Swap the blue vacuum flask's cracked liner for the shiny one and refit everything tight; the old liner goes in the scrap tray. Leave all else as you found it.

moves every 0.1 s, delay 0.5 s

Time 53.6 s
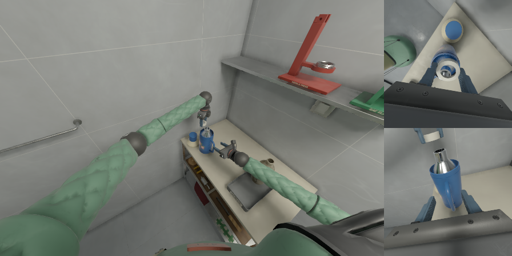C543 R545681398450535579584500554062e654644259 L523657427500600500552500585050e433610337

R493503508e493502516 L499514498
R495501505e495501512 L499510499
Re497500509 L500504498
L500500498
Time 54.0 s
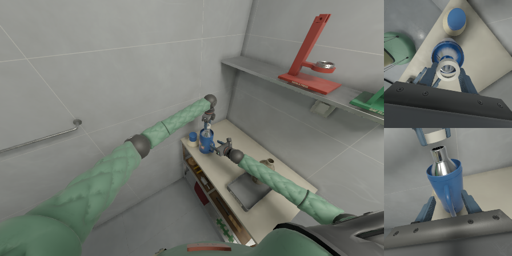C543 R540684405450535579584500554062e649647266 L529661423500600499552500586050e437613335

hold
hold
R499499500
hold
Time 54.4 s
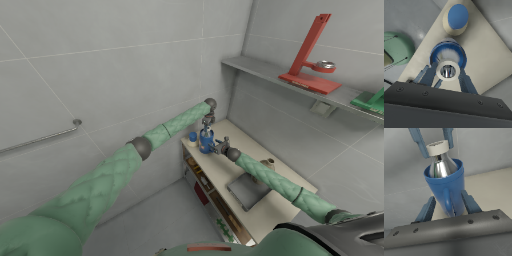C543 R539685408450535579584499554062e647648268 L529666423501600500552500586050e437614334

R499498499500500500460 L499500498500500500536
R499498498500500500460
R499498498500500500460
R499498498500500500460
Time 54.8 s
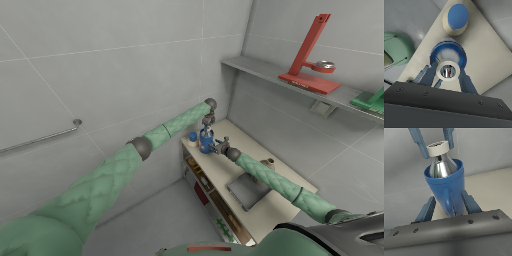C543 R539685409450535579584499554062e647648269 L529666423501600500552500586050e437614335

R499498499500500500461
hold
L499498499
hold
